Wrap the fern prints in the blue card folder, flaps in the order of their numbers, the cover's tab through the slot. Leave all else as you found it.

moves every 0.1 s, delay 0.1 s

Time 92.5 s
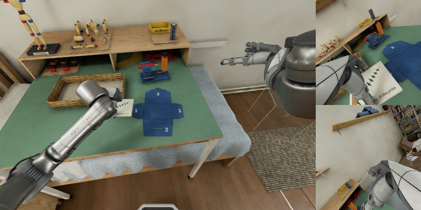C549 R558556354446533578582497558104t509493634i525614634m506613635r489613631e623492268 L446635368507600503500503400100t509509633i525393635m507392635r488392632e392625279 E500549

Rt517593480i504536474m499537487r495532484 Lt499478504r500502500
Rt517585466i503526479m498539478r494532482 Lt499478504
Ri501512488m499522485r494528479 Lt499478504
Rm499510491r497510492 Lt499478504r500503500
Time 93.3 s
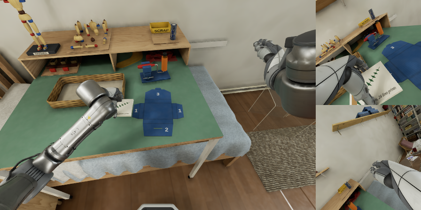C549 R558556354446533578582497558026t530601603i523638621m504648625r482645616e623492268 L446635368507600503500503400100t509509633i525393635m507392635r488392631e392625279 E500549

Rt494454486i498427506m503418453r507409453 Lt499478504
Rm502465452r505450446 Lt499478504r500503501
Rt499489489i502481496 Lt499478504
Rt500496496i500495499m500498493r500499491 Lt499478504
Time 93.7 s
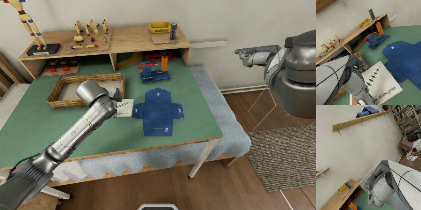C549 R558556354446533578582497558000t523552590i519555635m506548585r489543579e623492268 L446635368507600503500503400100t509509633i525393635m507392635r488392632e392625279 E500549

Rt500496497i500496499m500500497r500501495 Lt499478504r500502500
R500500498i500497499r500501496 Lt499478504
R502502497498501502500i500498499 Lt499478504
R505506495495502505500 Lt499478504r500503501
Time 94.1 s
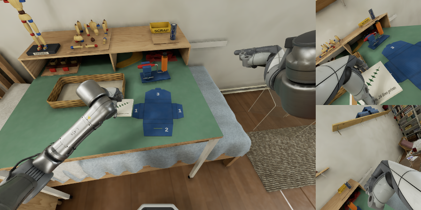C549 R558556354446533578582498557000t523548587i519550634m506547580r489544572e623492268 L446635368507600503500503400100t509509633i525393635m507392635r488392632e392625279 E500549

R508510492492503509500e507503491 Lt499478504
R509514489490503513500e509504488 Lt499478504
R509516486487504517500i500502501e513508484 Lt499478504r500502500
R507518483484505522500e516511481 Lt499478504
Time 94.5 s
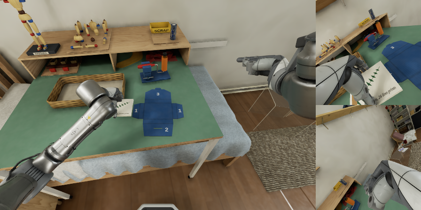C549 R562562350444534576583518553000t522547587i519549633m506548580r489544571e627494264 L446635368507600503500503400100t509509633i525393635m507392635r488392632e392625279 E500549

R503519480483506527500e517514480 Lt499478504
R496517478482506533500i499502501e519519478 Lt499478504r500503501
R488511477482506539500e521524477 Lt499478504
R481502478482506545500i500501500e522528476 Lt499478504
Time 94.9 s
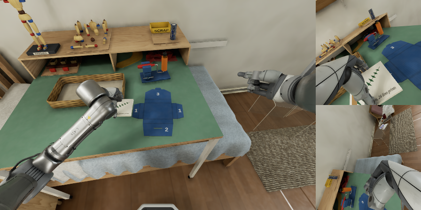C549 R561569342437526573568565534000t522547587i519551634m506548580r489544571e635500255 L446635368507600503500503400100t509509633i525393635m507392635r488392632e392625279 E500549

R475490481483506551500e522533477 Lt499478504r500502500
R472476487484506558500 Lt499478504
R474462494486507562500i500502501e520544484 Lt499478504
R483449502488508565500 Lt499478504
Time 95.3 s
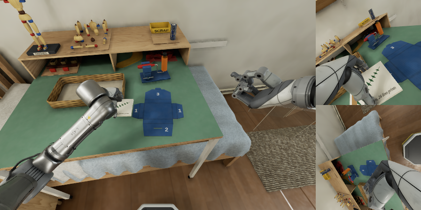C549 R551562336438493578499600508000t522547587i519549634m506548580r489544571e644516245 L446635368507600503500503400100t509509633i525393635m507392635r488392632e392625280 E500549

R496441510489508568500 Lt499478504r500503501
R514440519488510570500i499501500 Lt499478504
R531445526488512571500e508561505 Lt499478504
R546459532487513571500e504568513 Lt499477504r500502500
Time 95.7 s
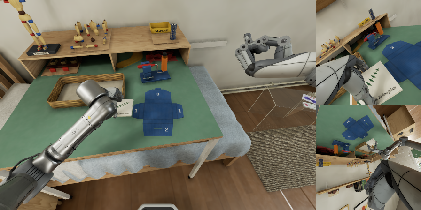C549 R554535343478463590414551499000t522547587i519550634m506548580r489544571e650536241 L446635368507600503500503400100t509509633i525393635m507392635r488392632e392625280 E500549

R556479539485514569500e499569519 Lt499477504
R558502544482515565500e494565525 Lt499478504
R552527545478515560500e488559530 Lt499478504i500513502r500503501
R539549543475514555500e485554531 Lt499478504
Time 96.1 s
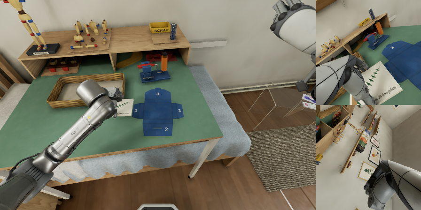C549 R580531362525493596412457520000t522547587i519549634m506548580r489544571e650562248 L446635368507600503500503400100t509508633i525393635m507392635r488392632e391625280 E500549

R523565540473513549500i500502501e482547534 Lt499478504
R505574534471512542500e480540536 Lt499478504r500502500
R488577525469509535500e478534536 Lt499478504
R476575516469507529500e477529535 Lt499478504
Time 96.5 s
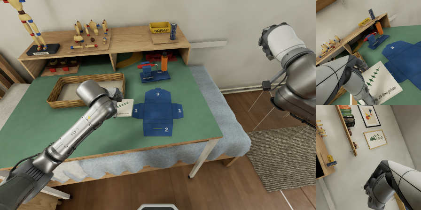C549 R588563378526553581463428559000t522547587i519551634m506548580r489544571e643582261 L446635368507600503500503400100t509509633i525393635m507392635r489392632e392625279 E500549

R467569508470505524500 Lt499478504
R462561501473503518500 Lt499478504r500503501
R463551495476501513500 Lt499478504
R466540492479500510500 Lt499478504
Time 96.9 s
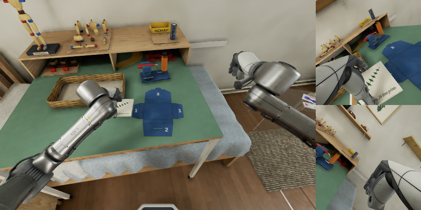C549 R573595380507587549488452587000t522547587i519551634m506548580r489544571e633593274 L446635368507600503500503400100t509509633i525393635m507392635r489392632e392625279 E500549

R472530491483500507500 Lt499478504r500502500
R479521492488500504500 Lt499478504
R486513494492499502500 Lt499478504
R494504497 Lt499478504r500503500
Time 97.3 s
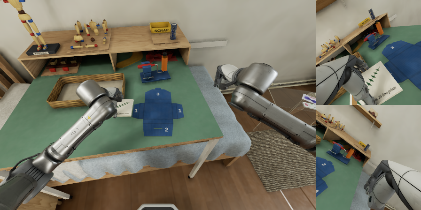C549 R562608376498596528492472596000t522547587i519551634m506548580r489544571e627598281 L446635367507600503500503400100t509509633i525393635m507392635r489392632e392625279 E500549

Lt499478504
Lt499478504
R500499499500500500500 Lt499477504r500504501
Lt499477504
Lt499477504
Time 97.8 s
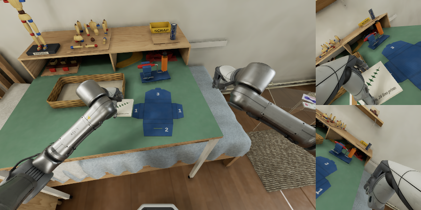C549 R561609376498597526491474596000t522547587i519551634m506548580r489544571e627598282 L446635368507600503500503400100t509509633i525393635m507392635r489392631e392625279 E500549

R499498498 Lt499478504i499513502r500503501
Lt499477504
R500498498 Lt499477504
Lt499477504r500502500
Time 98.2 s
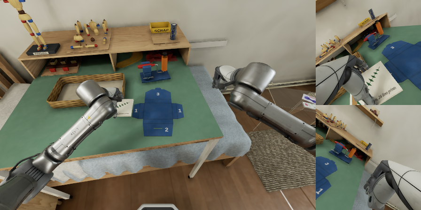C549 R561608376498597526491474596000t522547587i519551634m506548580r489544571e627598282 L446635368507600503500503400100t509509633i525393635m507392635r489392632e392625279 E500549

Lt499477504
Lt499477504
R499501498500499500500 L504499500t499478504r500503501
R497508496499494500500 L521501504t499478504
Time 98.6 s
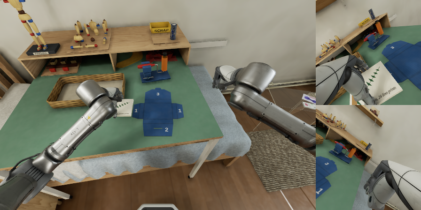C549 R561608375498597526491474596000t522547587i519551634m506548580r489544571e627598282 L446635368507600503500503400100t509509633i525393635m507392635r489392632e392625279 E500549

R495515495498488499500 L538503508t499478504
R495518494497486499500 L547503510t499477504r500502500
R495518494497486499500 L547503510t499477504
R494518493498486499500 L545504509t499478504
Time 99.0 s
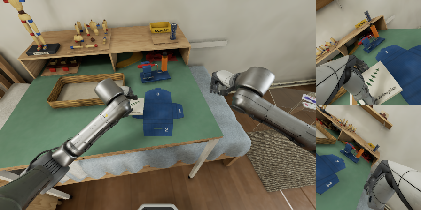C549 R559615373495597522474478594000t522547587i519551634m506548580r489544571e629597279 L462637372507600503500503400100t509508633i525393635m507392635r489392632e402626286 E500549

R493517493498486500500 L544504508t499478504r500503501
R493517494497486500500 L545503509t499478504e533497517
R493517494497486499500 L545503510t499477504e533495517
R494517494498486499500 L544505509t499477504r500502500e533495515
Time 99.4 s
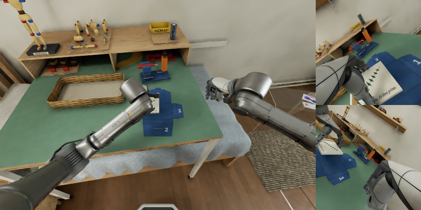C549 R556624371492598516455482587000t522547587i519551634m506548580r489544571e631594277 L482639376507600503500503400100t509509633i525393635m507392635r489392632e417626294 E500549

R493518494498486499500 L540507508t499477504e524492516
R493517494498486499500 L525514504t499478504e508492511
R493515494498487499500 L510519501501500499500t500478504e500498502
R495508496498493500500 L501513500t500478504r500503501e498501498
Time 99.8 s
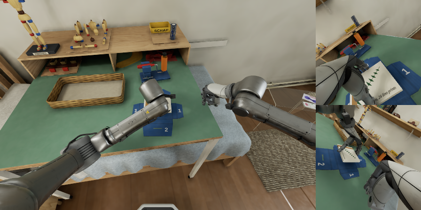C549 R553632368491599512437485576000t522547587i519551634m506548580r489544571e632591278 L496645379506600503500503400100t509509633i525393635m507392635r489392632e427623300 E500549

R498502498 Lt500477504
L499499498t500477504
Lt500477504r500502500
L499499499t500478504
